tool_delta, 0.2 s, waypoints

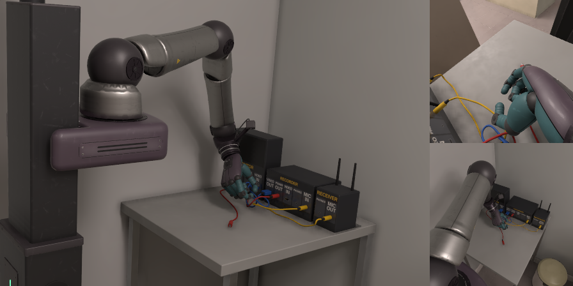R 150 495 1535, 67 74 -10, -39 23 -89, 8, tips 17 31 107, 18 64 108, 6 43 74, -10 40 66, -22 39 59. Base. Camera 556, 2 22 98, 100 -7 0

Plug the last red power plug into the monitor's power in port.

R494517496482505516500t500500500i499499500m500500500r500500500l500500500 B500500500
